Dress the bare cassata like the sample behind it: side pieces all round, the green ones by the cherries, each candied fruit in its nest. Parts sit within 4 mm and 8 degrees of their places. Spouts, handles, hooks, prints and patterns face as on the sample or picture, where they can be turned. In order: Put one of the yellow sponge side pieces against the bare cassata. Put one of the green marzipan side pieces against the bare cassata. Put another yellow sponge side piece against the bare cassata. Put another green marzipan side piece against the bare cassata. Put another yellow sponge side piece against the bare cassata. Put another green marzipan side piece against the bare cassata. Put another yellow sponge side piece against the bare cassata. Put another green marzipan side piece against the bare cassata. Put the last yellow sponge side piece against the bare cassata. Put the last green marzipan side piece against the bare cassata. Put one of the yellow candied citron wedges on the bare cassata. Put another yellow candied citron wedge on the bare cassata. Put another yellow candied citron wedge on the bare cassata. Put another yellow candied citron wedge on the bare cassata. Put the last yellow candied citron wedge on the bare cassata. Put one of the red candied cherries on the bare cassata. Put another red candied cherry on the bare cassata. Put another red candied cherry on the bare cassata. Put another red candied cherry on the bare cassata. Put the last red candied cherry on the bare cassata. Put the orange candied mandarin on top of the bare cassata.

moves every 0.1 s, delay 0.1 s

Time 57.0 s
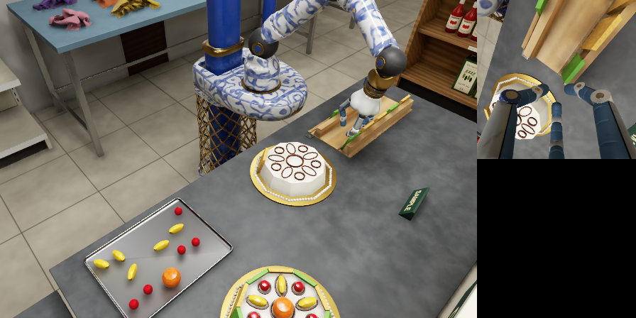C544 R588681472483597516568523431030t500477647i520512646m480512647e571597535

R514506504501502499500
R505502501500501499500
hold
hold
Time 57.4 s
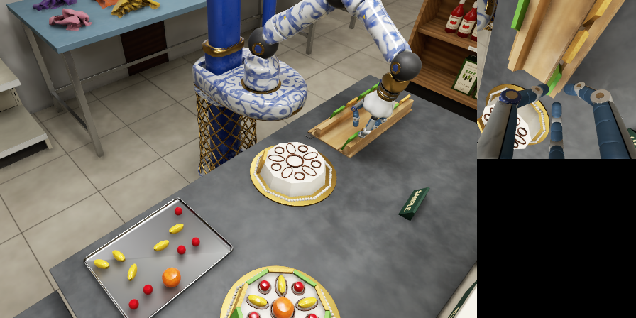C544 R596684474483597518565525428030t500477647i520512646m480512647e575600535

R499501500
R498506501
R496511502t500503500i498499500m502498500
R496515502t500505500i496498500m504497500
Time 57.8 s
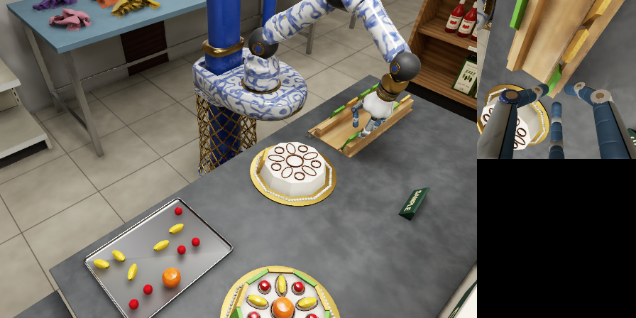C544 R596685474484597518565524428030t500477647i520512646m480512647e575600535

R496517503t500505500m504497500
R497514502t500505500i496498500m505498500
R498510502t500505500i496498500m505498500
Rt500501500i496498500m505497500
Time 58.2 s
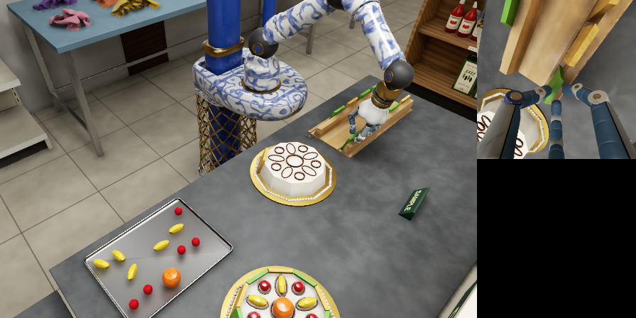C544 R594691475484597518565524428020t500483647i516510646m484509647e576601535

Rt500499500i496497500m505497500
Ri496497500m505497500
Ri496497500m505497500
Ri496498500m505497499
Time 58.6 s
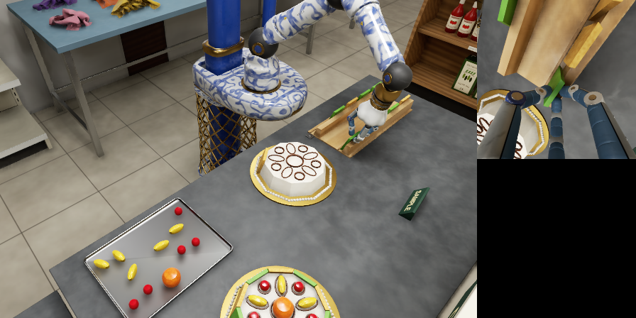C544 R594693475484597518565524428012t500483647i512507647m490506647e576601535

Ri495497500m501499499
hold
Ri495497499
R500499500t500505498i496497497m505497498
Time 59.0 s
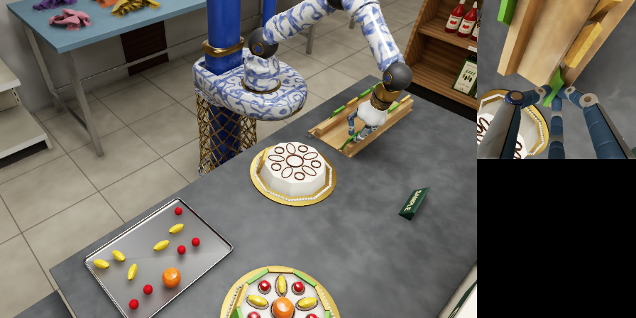C544 R594693475484597518565524428008t500482647i508505647m492505647e576601535

R500494500t500508497i493496495m509495496
R499485500
R499471500
R497459499500499500500m507495496
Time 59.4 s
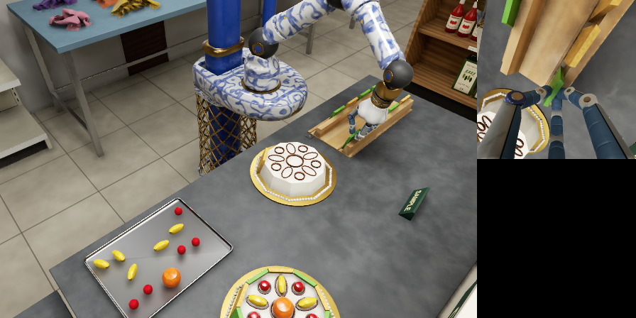C544 R594690475484597518565524428005t500483647i507504646m494504647e575600535

R483459491499493499500
R465467483499486498500e480484501
R451481477499479498500e478486498
R445494475498475498500e476487495
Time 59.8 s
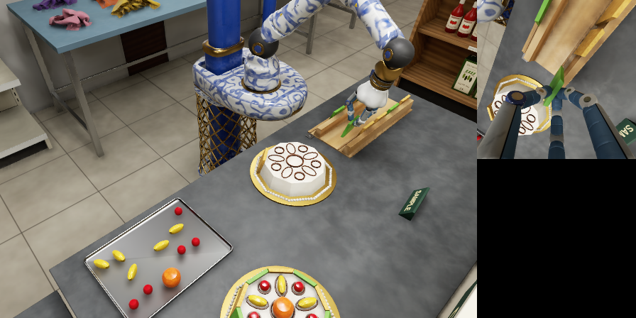C544 R586674471484598515573522435005t500484647i507504646m494504646e568593537

R443500473498472497500e474488493
R442500473499470497500e473489491
R441500473499469497500e473491490
R441501473499469496500e473493489
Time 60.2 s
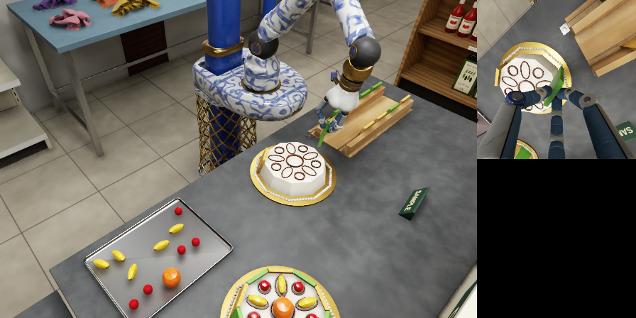C544 R562672460484599506594517469005t500484647i507504646m494504646e557588533

R442501473499469496500
R442500472499471496500
R442501472500473497500
R444505473500476497500
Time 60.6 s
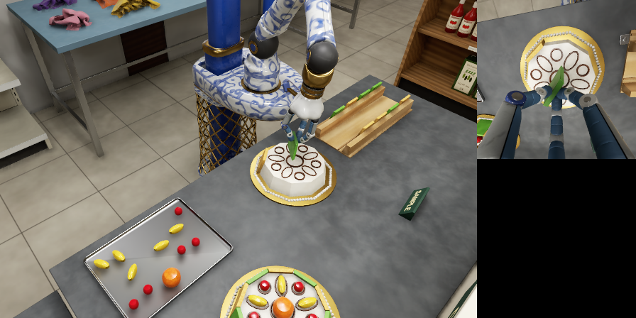C544 R537672448489599499599511513005t500484647i507504646m494504646e545586527

R455518478500482498500
R468530485500489499500
R484530492
R495522498
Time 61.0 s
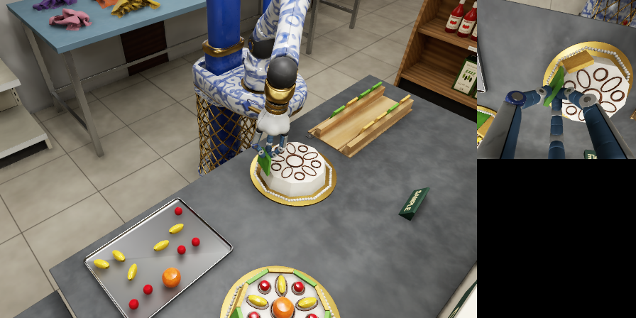C544 R517679438493600498592507539005t500484647i507504646m494504646e536591516

R500511500
hold
hold
R500500501
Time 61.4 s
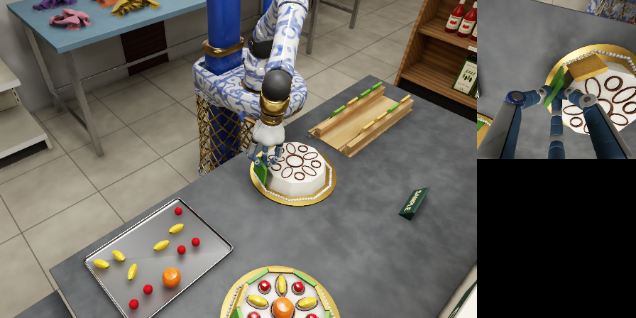C544 R516686438493600497591507540005t500484647i507504646m494504646e536593514

hold
R501500500
R504503501500500499500
R506506502500500498500
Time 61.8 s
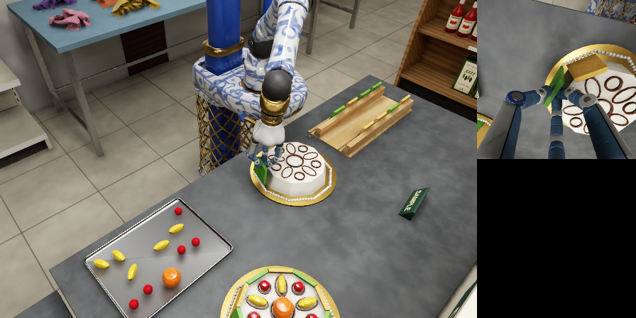C544 R516686438493600497591507540005t500484647i507504646m494504646e536593514

R506509503500500497500
R505511502e503502498
R503510501500500499500e504503497
R501508500t500504498i495497497m506496497
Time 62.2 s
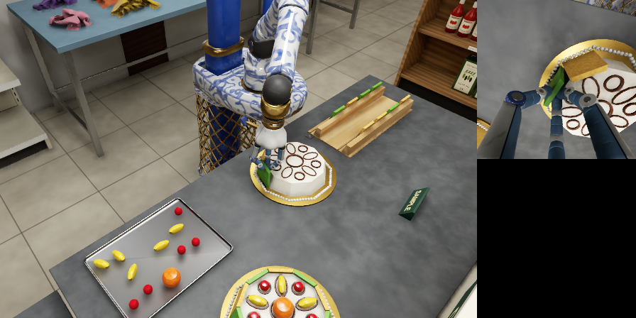C544 R518690439496600497592505540005t500484647i507504646m494504646e537593513

Rt500501499i498499499m502499499
R501500501t500499500i501500500m499500500
R503499501t500499500i501501500m498501500
R504498502t500498500i502501500m498501500
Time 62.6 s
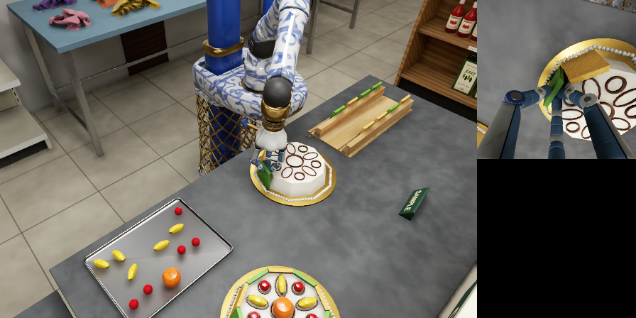C544 R519691439496600497592504540007t500482647i508505647m493505647e537594513

Rt500498500i502501500m498501500
Rt500495500i506503500m494503500
R500499500i509505500m491505500
Rt500498500m492504500
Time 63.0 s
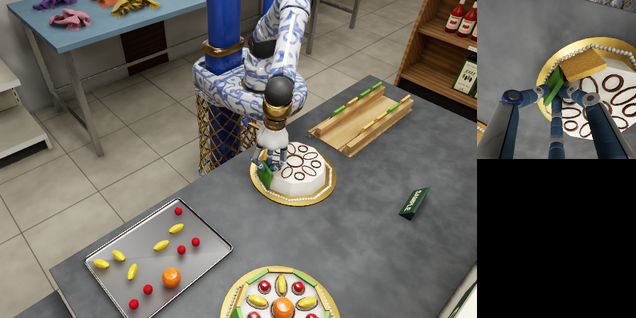C544 R520691439496600497592504540016t500478647i511507647m489507647e538593513

Rt500502500
Rm497501500
hold
hold
R502494501
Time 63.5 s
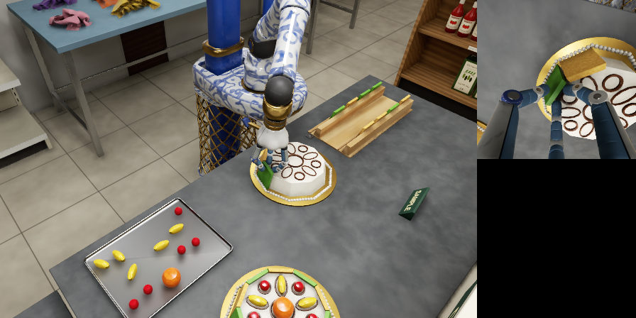C544 R520691439496600497592504540025t500479647i518510647m483510647e538593513

R504487502t500498500i502501500m498501500
R513478506500503500500
R523473511499507501500m498501500
R537480520499512502500
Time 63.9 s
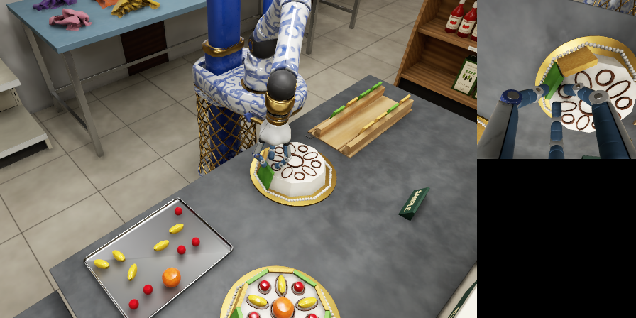C544 R522686440497600497592504538028t500478647i519511647m481511647e538591516

R549491526500517503500
R555497528500521504500
R555499529500523504500e527498523
R555500529501524504500e528502520
